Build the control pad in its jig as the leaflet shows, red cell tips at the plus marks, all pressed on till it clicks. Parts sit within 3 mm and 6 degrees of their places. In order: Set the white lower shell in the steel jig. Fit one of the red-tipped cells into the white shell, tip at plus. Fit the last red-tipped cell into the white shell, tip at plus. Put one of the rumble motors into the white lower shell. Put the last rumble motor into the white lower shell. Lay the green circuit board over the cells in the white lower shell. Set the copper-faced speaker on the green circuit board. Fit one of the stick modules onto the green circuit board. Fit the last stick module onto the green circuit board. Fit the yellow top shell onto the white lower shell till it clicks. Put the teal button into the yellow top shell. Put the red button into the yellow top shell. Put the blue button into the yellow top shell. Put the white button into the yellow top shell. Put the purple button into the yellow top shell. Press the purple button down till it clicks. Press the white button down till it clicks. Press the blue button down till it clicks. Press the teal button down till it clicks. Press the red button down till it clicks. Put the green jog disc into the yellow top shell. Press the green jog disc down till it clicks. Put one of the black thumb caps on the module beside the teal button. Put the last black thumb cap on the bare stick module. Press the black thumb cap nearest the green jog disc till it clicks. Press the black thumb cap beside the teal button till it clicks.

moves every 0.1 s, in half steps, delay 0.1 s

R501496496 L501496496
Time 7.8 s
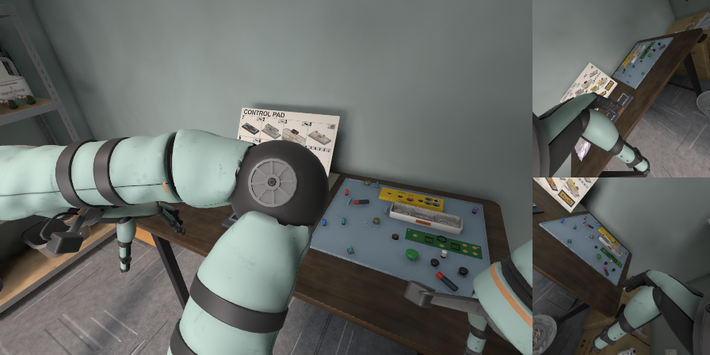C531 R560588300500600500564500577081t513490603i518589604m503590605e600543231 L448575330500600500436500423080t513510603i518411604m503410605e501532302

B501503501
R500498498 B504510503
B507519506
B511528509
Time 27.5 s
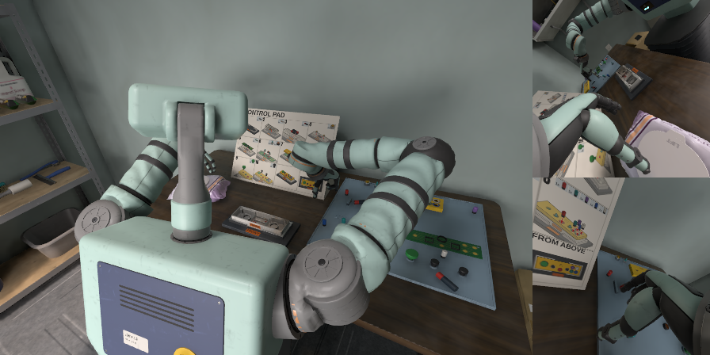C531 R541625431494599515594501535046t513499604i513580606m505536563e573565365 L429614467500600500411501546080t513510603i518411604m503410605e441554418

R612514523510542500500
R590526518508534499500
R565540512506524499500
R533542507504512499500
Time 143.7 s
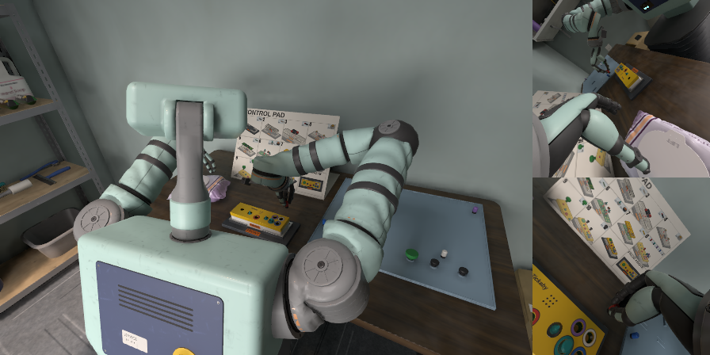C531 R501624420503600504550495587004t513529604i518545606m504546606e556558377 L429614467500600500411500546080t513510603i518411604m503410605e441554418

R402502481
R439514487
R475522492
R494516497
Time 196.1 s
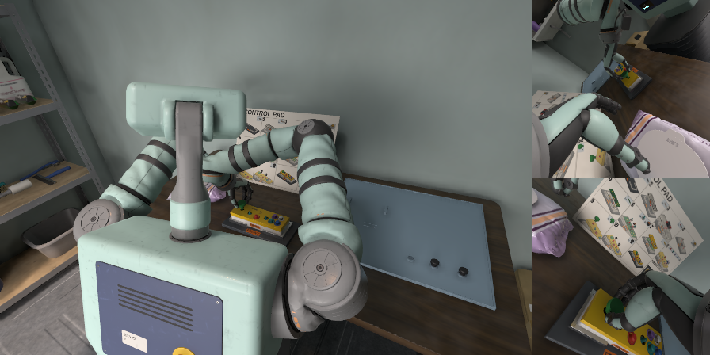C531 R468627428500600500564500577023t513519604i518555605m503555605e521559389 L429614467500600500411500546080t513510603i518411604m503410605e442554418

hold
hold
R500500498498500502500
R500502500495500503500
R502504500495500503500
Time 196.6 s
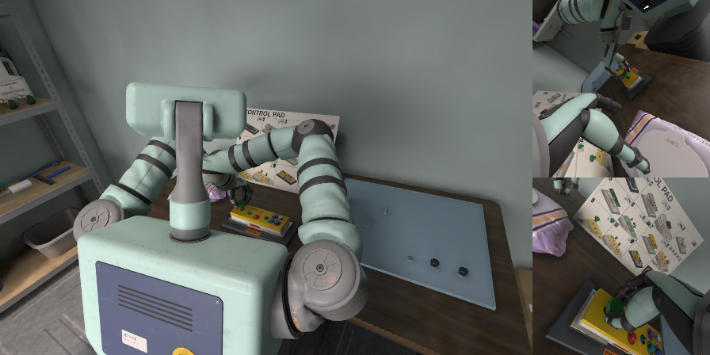C531 R468627428499600499564501577023t513519604i518555605m503555605e521560389 L429614467500600500411500546080t513510603i518411604m503410605e442554418

R502506498
R500510498
R500514498
R500510498
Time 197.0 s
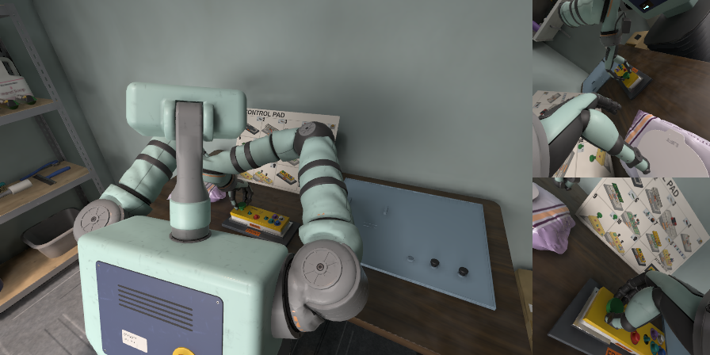C531 R468629428498600497564503577023t513519604i518555605m503555605e522561389 L429614467500600500411500546080t513510603i518411604m503410605e442554418

hold
hold
hold
Rt501507499i499495499m500497499
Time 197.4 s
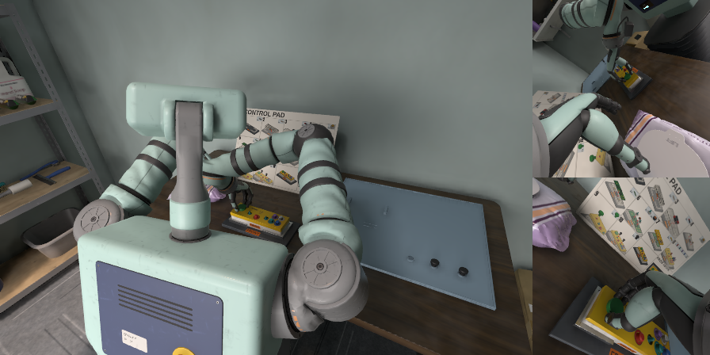C531 R468631428498600497564503577023t513519604i518555605m503555605e522562390 L429614467500600500411500546080t513510603i518411604m503410605e442554418

R503498496t500499500i500499500m500499500
Ri500501500m500501500
R500498498t500499500i500502500m500502500
R500490498t500499500i500503500m500503500
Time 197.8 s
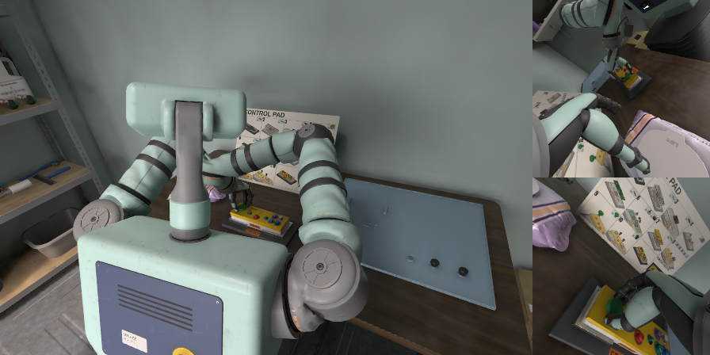C531 R468631428498600497564503577026t514517605i518556606m503555606e522562390 L429614467500600500411500546080t513510603i518411604m503410605e442554418

R500482498t500498500i500503500m500503500
R500478498t500496500i500506500m500507500
R500478498t499498500
R503484496
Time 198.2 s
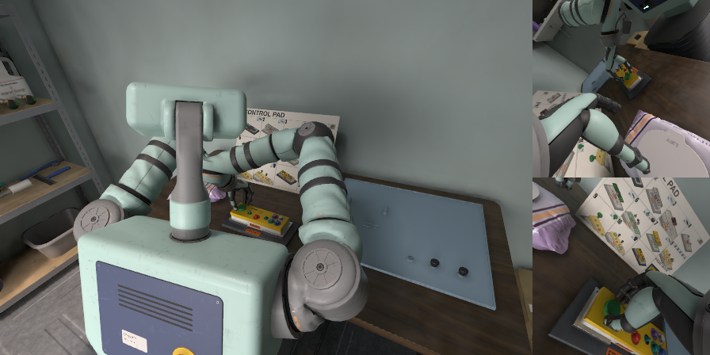C531 R468628428498600497564503577032t513515605i518560606m503560606e522561389 L429614467500600500411500546080t513510603i518411604m503410605e442554418

hold
hold
R500498498
Rt500504500i500496500m500496500
Rt500510500i500491500m500491500
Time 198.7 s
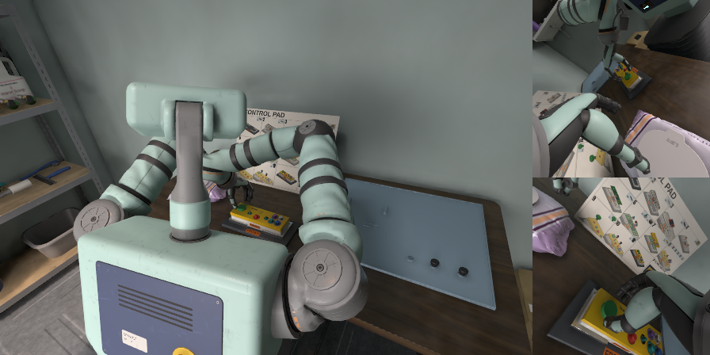C531 R468627428498600497564503577037t513514605i518564606m503564606e522560389 L429614467500600500411500546080t513510603i518411604m503410605e442554418

Rt500513500i500487500m500487500
R500496498502500498500t500504499i499497499m500499499
Rt501508498i499495498m500497498
R499496496t500502500i500497500m500496500
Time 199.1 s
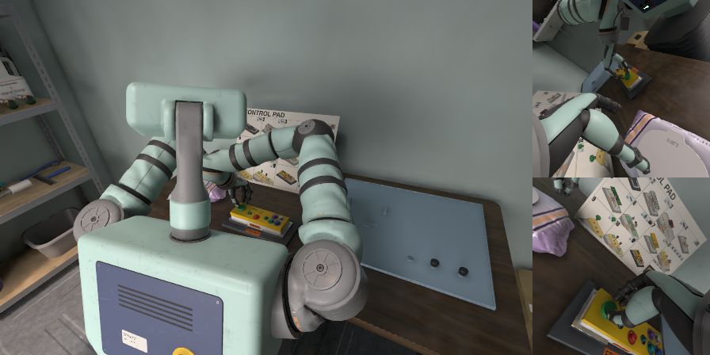C531 R468627428499600498564502577018t513524604i518554605m503555605e521559389 L429614467500600500411500546080t513510603i518411604m503410605e442554418

Rm500496501
R499496496502500498500t500501501m500496501
Rt500502499i500498499m500499499
Rt500507498i499495498m500497499
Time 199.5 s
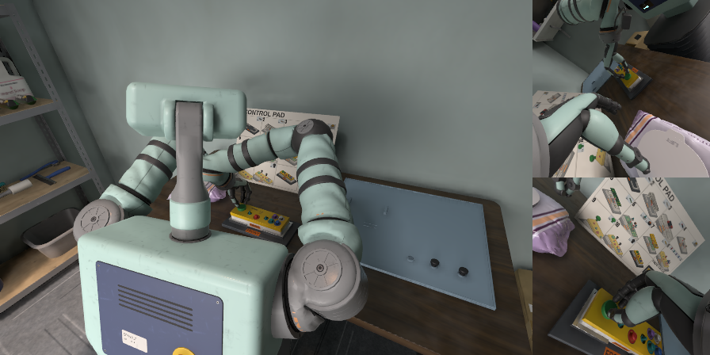C531 R468627428500600499564501577011t513527604i518551606m503551606e521559389 L429614467500600500411500546080t513510603i518411604m503410605e442554418

R501496496502500500500t500501500i499500500m500499500
R499496496i500501501
Rm500501500
R500506498
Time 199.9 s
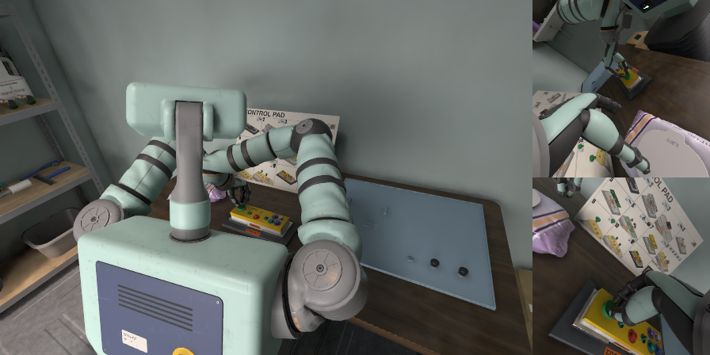C531 R467627427500600500564500577008t513529604i517550605m503550605e520559388 L429614467500600500411500546080t513510603i518411604m503410605e442554418

R500516498
R500520498
R501520496e503524509
R501520496i500501500
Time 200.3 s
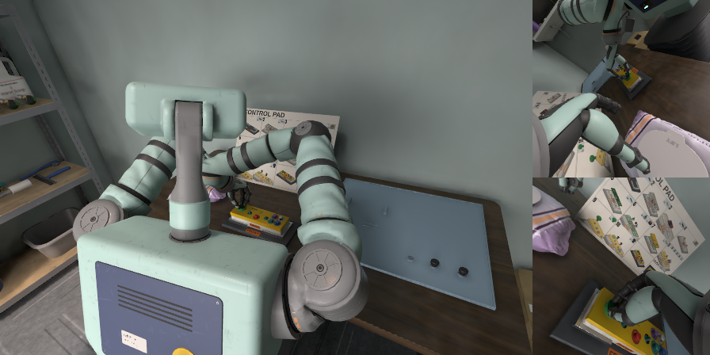C531 R467629428500600501564500577009t513529604i518550605m503550605e520560389 L429614467500600500411500546080t513510603i518411604m503410605e442554418

R503516496498500500500m500500501
R501500496
R501482496
R501470496
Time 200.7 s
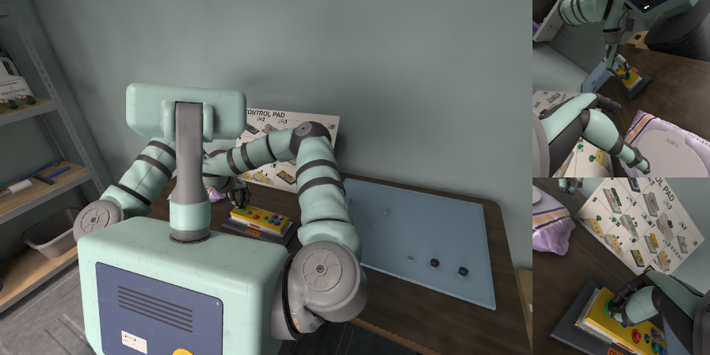C531 R467628428500600500564500577009t513529604i518550605m503550605e520561389 L429615467500600500411500546080t513510603i518411604m503410605e442555418

R501466494
R501478494
R502490498
R502496500
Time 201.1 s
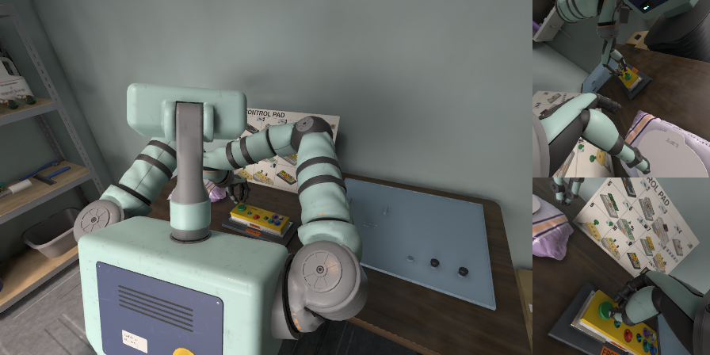C531 R467624427500600500564500577009t513529604i518550605m503550606e520557388 L429614467500600500411500546080t513510603i518411604m503410605e442554418

hold
R503496496t500497500i500503500m500503500
R513490496t500491500i500508500m500508500
R529486494t500486500i500513500m500513500
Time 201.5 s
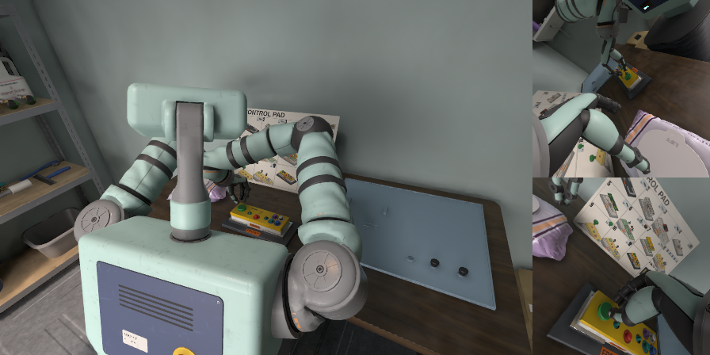C531 R468623427500600500564500577012t513527604i518552605m503552605e521557388 L429614467500600500411500546080t513510603i518411604m503410605e442554418

R560490491
R591496487
R612500484e605506477
R620502484t500499500
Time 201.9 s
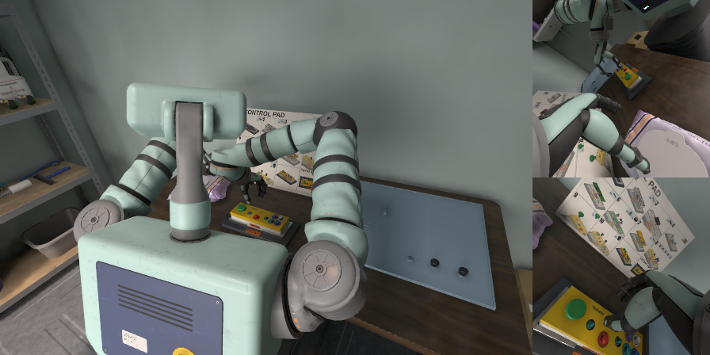C531 R483622426500600500564500577036t513515604i518563605m503563606e533555385 L429614467500600500411500546080t513510603i518411604m503410605e442554418

R622504482
R622504480
R621502478
R621502474
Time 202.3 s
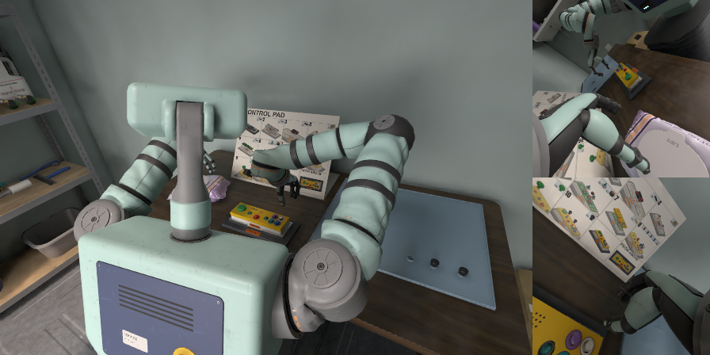C531 R510623422499600500564500577037t513514604i518564605m503564606e557556375 L429614467500600500411500546080t513510603i518411604m503410605e442554418

R618502467
R615502459
R613502450
R611502446
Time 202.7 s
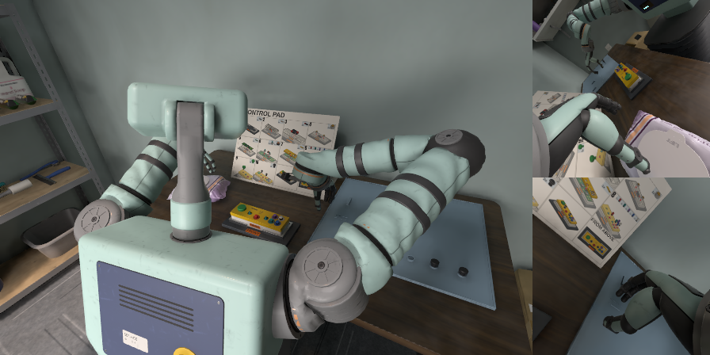C531 R536624415499600500564500577037t513514604i518564605m503564606e577558356 L429614467500600500411500546080t513510603i518411604m503410605e442554418

R606502439
R603502433
R598502426
R595502421
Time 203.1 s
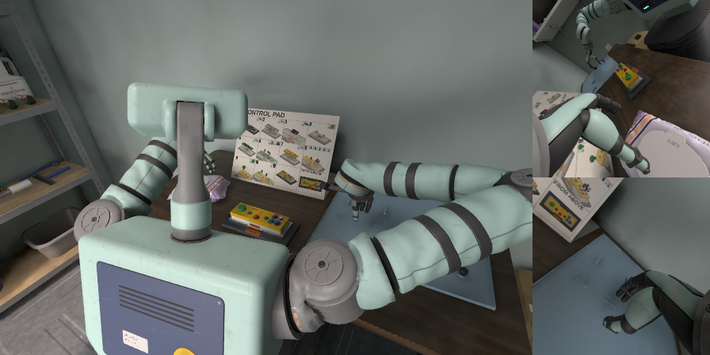C531 R560626401499600500564500577037t513514604i518564605m503564606e589563328 L429614467500600500411500546080t513510603i518411604m503410605e442554418

R591502419
R589502416
R587502416
R585504420e465530398
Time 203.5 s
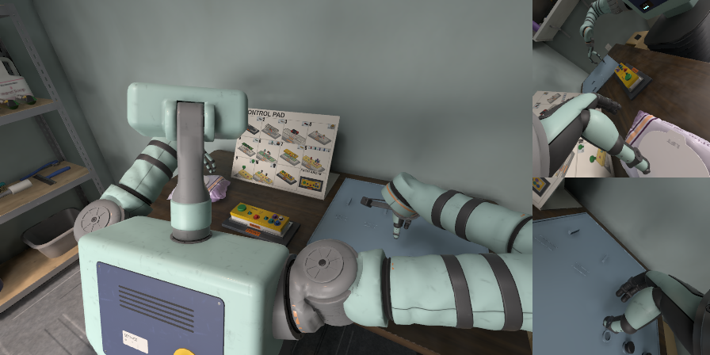C531 R580627383499600500564500577037t513514604i518564605m503564606e588570297 L429614467500600500411500546080t513510603i518411604m503410605e442554418

R573516432e469528425
R556528448
R531532470
R508528489
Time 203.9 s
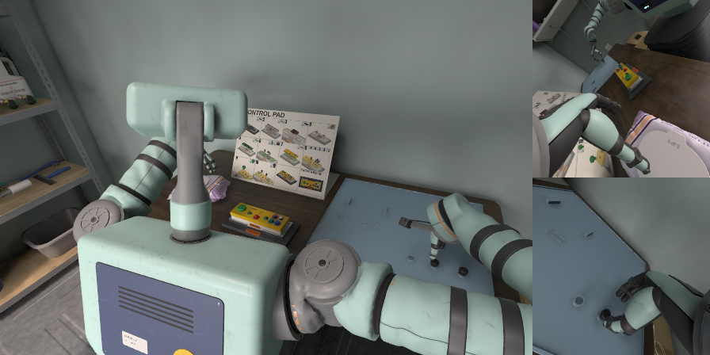C531 R595632370499600500564500577037t513514604i518564605m503564606e581575278 L429614467500600500411500546080t513510603i518411604m503410605e441554418

R498516498
hold
hold
hold
hold
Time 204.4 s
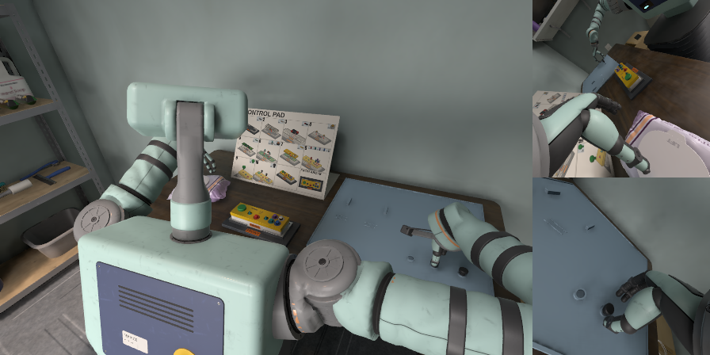C531 R595636369500600500564500577037t513514604i518564605m503564606e581575278 L429614467500600500411500546080t513510603i518411604m503410605e442554418

hold
R496494501
hold
R496496499
hold
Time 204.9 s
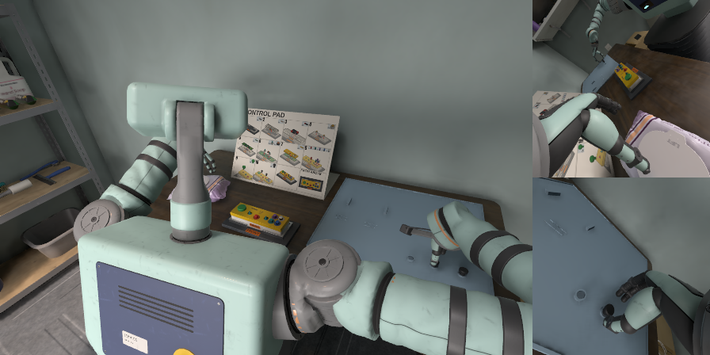C531 R595635370500600500564500577037t513514604i518564605m503564606e581575278 L429614467500600500411500546080t513510603i518411604m503410605e442555418

hold
R496502497t500503500i500497500m500497500
R496508497t500505500i500495500m500494500
R496514497t500505500i500495500
R498514498t500504500i500495500m500494500
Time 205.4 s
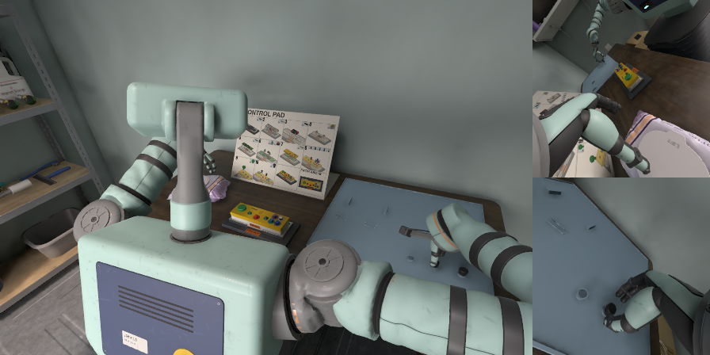C531 R595637369500600500564500577032t513516604i518561605m503561606e581575278 L429614467500600500411500546080t513510603i518411604m503410605e442555418

R498510500t500504500i500495500m500494500
R498504500t500504500i500495500m500494500
Rt500504500i500495500m500494500
R498496498t500504500i500495500m500494500
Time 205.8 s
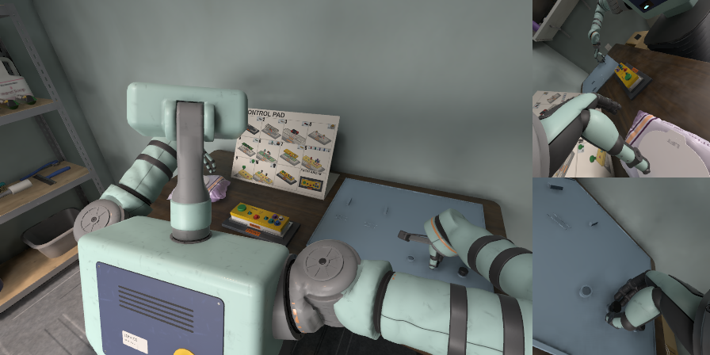C531 R595640370500600500564500577021t513521604i518555605m503554606e581575279 L429614467500600500411500546080t513510603i518411604m503410605e442555418

Rt500504500i500495500m500494500
Rt500504500i500494500m500499499
Rt500502499i500498499m500498498
Rt500506498i500496498m501496498
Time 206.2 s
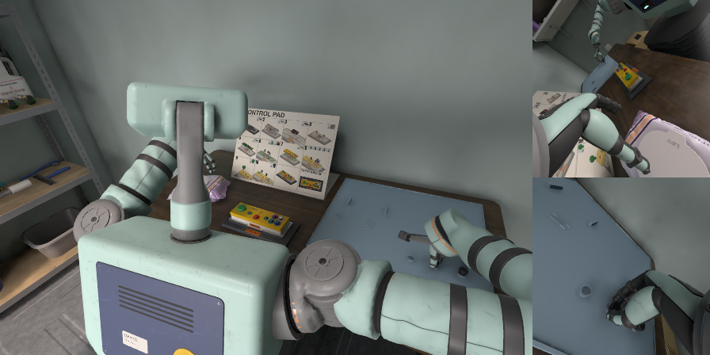C531 R595640369500600500564500577014t513524605i518551606m503550606e581575279 L429614467500600500411500546080t513510603i518411604m503410605e442554418

Rt500508498i500496498
hold
R498492498
R496478497
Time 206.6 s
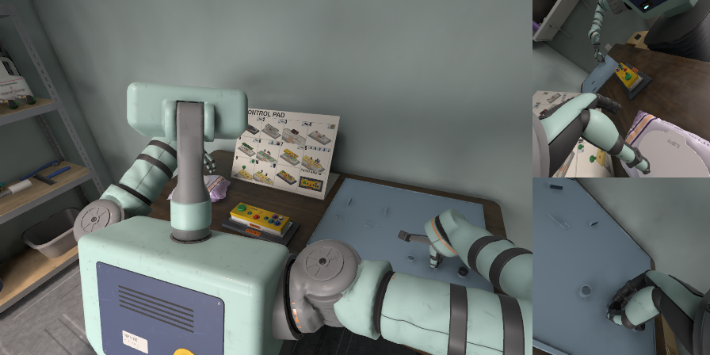C531 R595640369500600500564500577013t513525604i518550605m504550606e581575279 L429614467500600500411500546080t513510603i518411604m503410605e442554418

R494462501e500504500
R479444519e510502516
R458436540500498498500
R432452563500496498500
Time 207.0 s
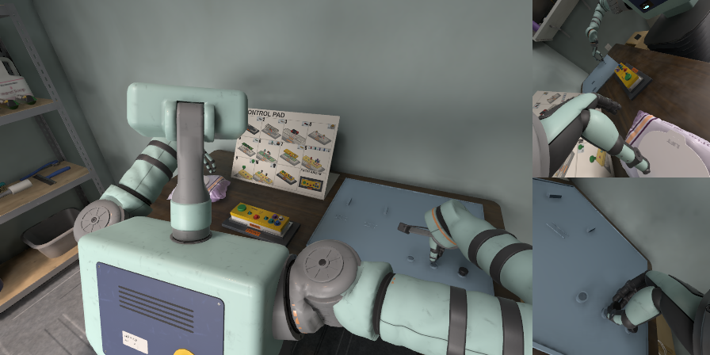C531 R593633371500600500564500577013t513525604i518550605m504550606e581575279 L429614467500600500411500546080t513510603i518411604m503410605e442555418

R415474580500494500500
R408486589502494500500t501509497i499495498m500495498
R404490589502494500500t501510497i499494498
R396490584502494500500
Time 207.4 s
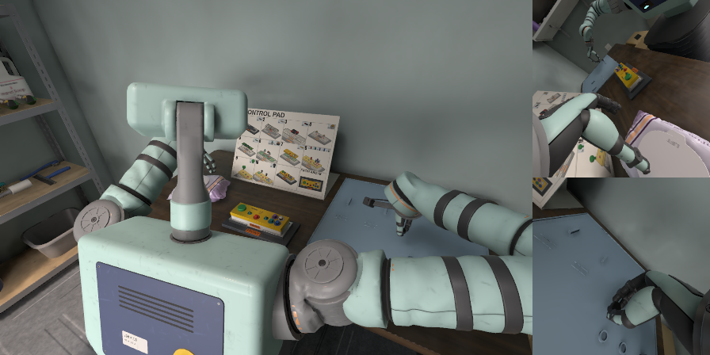C531 R576626388500600500561500579012t513525604i518550605m504550606e589569300 L429614467500600500411500546080t513510603i518411604m503410605e442555418

R392488575502494500500m500495498e492466648
R387488566502494500500e477464642
R382488557502494498500
R376490546502494500500
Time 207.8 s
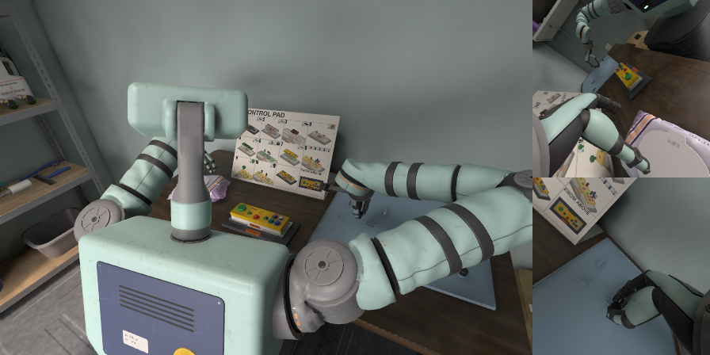C531 R553624405501600501558499581012t514525604i518550605m503549606e588561331 L429614467500600500411500546080t513510603i518411604m503410605e442554418

R374490534502494500500
R369490521502492500500
R369490513
R370492507500494500500
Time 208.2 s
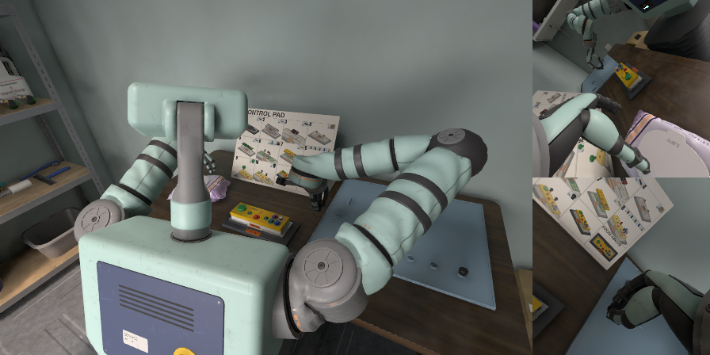C531 R525623413501600502554498584012t514525604i518550605m503549606e574556358 L429614467500600500411500546080t513510603i518411604m503410605e442554418

R370492503500494500500
R379496500502494500500
R395504500502494502500
R433516500
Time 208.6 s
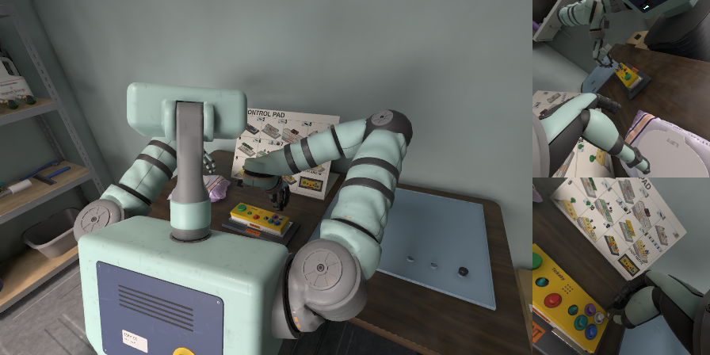C531 R497622414502600502551497586012t514525604i518550605m503549606e552553376 L429614467500600500411500546080t513510603i518411604m503410605e442554418

R470522500
R492516499
Rt499506499i500496499m500496499
Rt499506498
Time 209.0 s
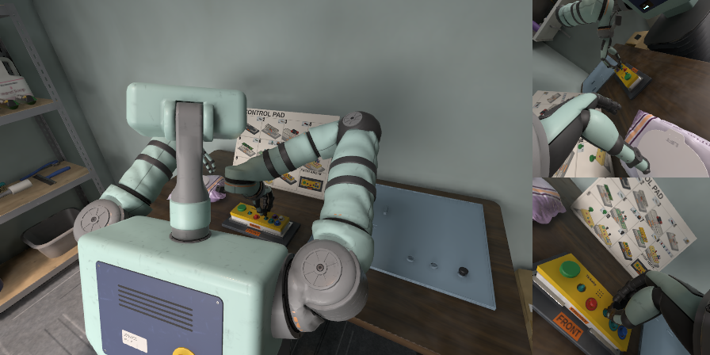C531 R487626414501600502550497587012t514525604i518550605m503549606e543555382 L429614467500600500411500546080t513510603i518411604m503410605e442554418

Rt499507498
hold
hold
R503498496
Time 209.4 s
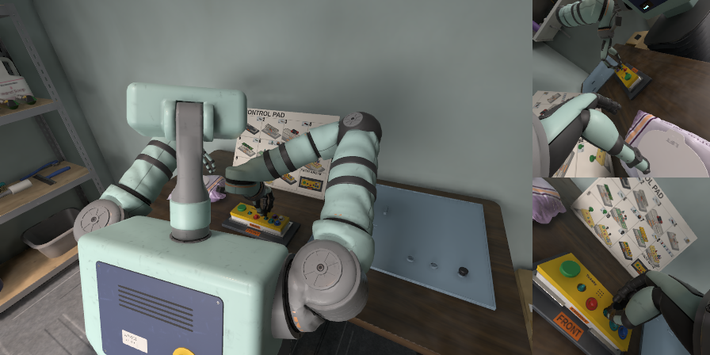C531 R488626414501600502550497587012t513525604i518550605m503549606e544555382 L429614467500600500411500546080t513510603i518411604m503410605e442554418

hold
R503498496
hold
hold
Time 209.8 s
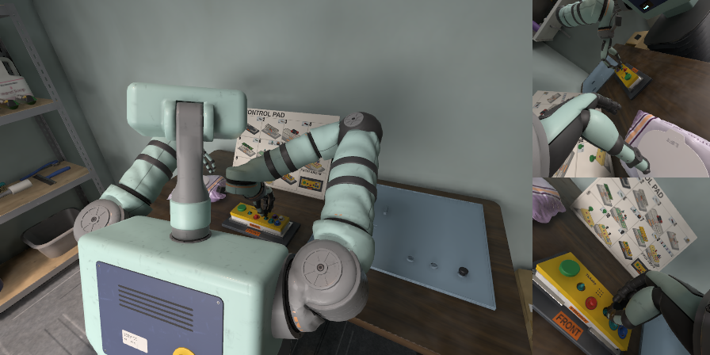C531 R488626414501600502550497587012t513525604i518550605m503549606e544555382 L429614467500600500411500546080t513510603i518411604m503410605e442554418

R500496498
R500498500496500497500
R500498502488500496500
R500500500488500496500
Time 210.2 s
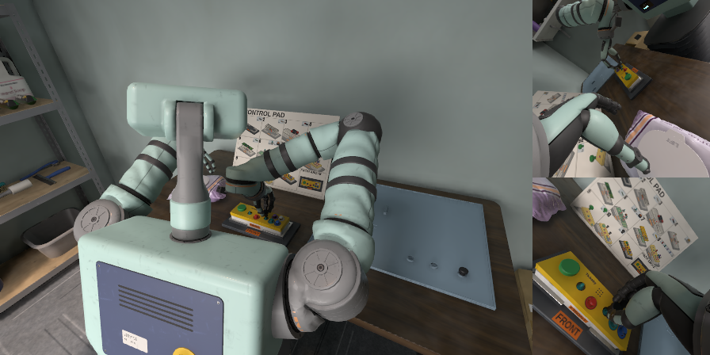C531 R488627414502600500550499587012t513525604i518550605m503549606e544555382 L429614467500600500411500546080t513510603i518411604m503410605e442554418

R498504498494500499500
R500506498
R500508498
R500508498
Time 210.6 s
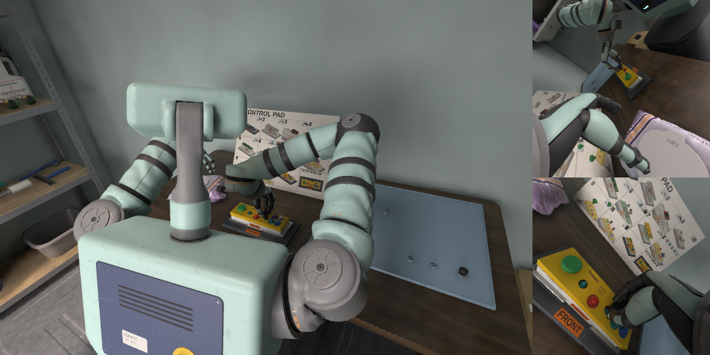C531 R488628415503600496550502587012t513525604i518550605m503549606e543556383 L429614467500600500411500546080t513510603i518411604m503410605e442554418

hold
hold
hold
Rt500504499i500498499m501498499
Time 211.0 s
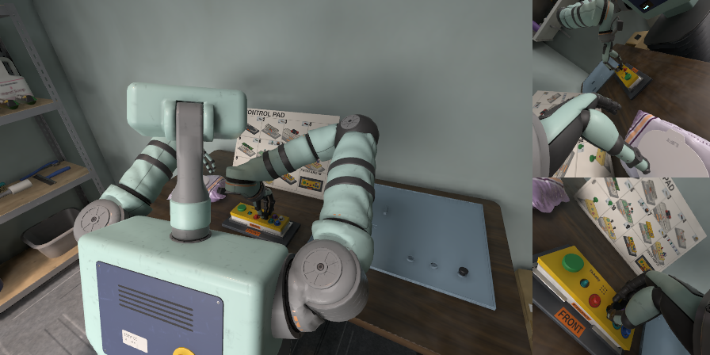C531 R488629415503600496550502587012t513525604i518550605m503549606e543557383 L429614467500600500411500546080t513510603i518411604m503410605e442554418

R500498498t501500500i500499500m500499500
Rt500499500i500501500m500501500
Rt500498500i500502500m500502500
R501490496t500498500i500503500m500503500
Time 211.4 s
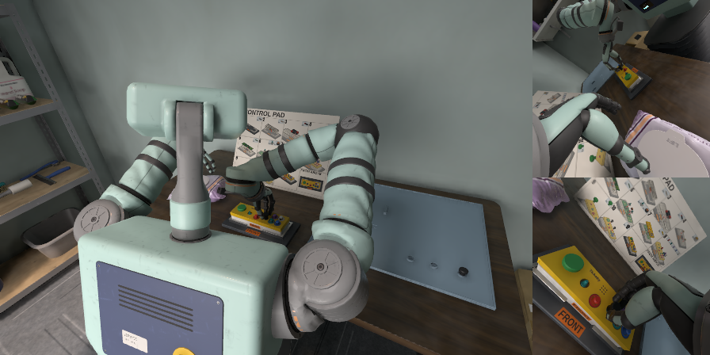C531 R488629415503600496550502587015t514523604i518551605m503550606e543557383 L429614467500600500411500546080t513510603i518411604m503410605e442554418

R501482496t500497500i500503500m500503500
R500478498t500496500i500506500m500508499
R500478498t499498500
R500486498t499500500m500504499
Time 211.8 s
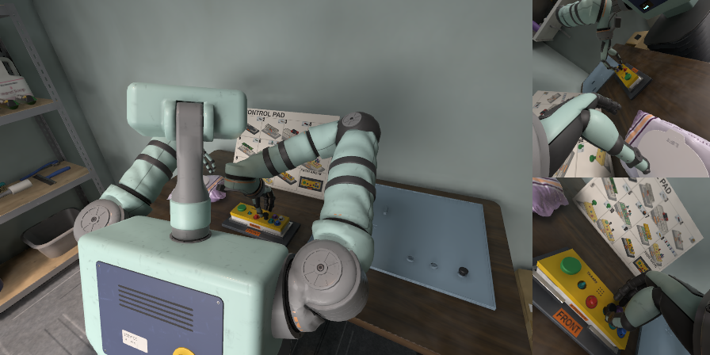C531 R488626414503600496550502587023t513520604i518556605m503556606e543555382 L429614467500600500411500546080t513510603i518411604m503410605e442554418

hold
hold
R502480498t500498500i499503500m500503500
R511464496t500494500i499506500m500506500
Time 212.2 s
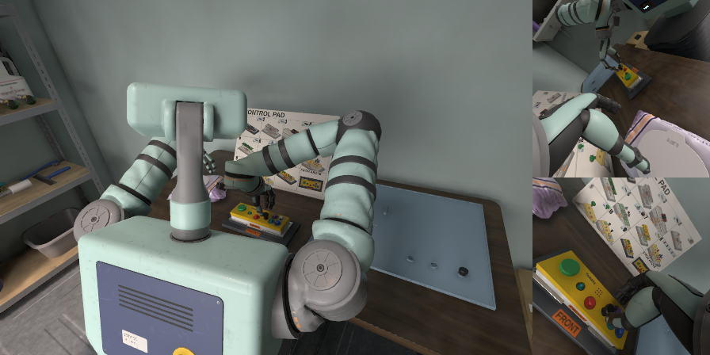C531 R488625414503600496550502587025t513520604i518558605m503558605e543554382 L429614467500600500411500546080t513510603i518411604m503410605e442554418

R547462485
R587472475500504500500t500496500
R614486471502506500500
R624498466
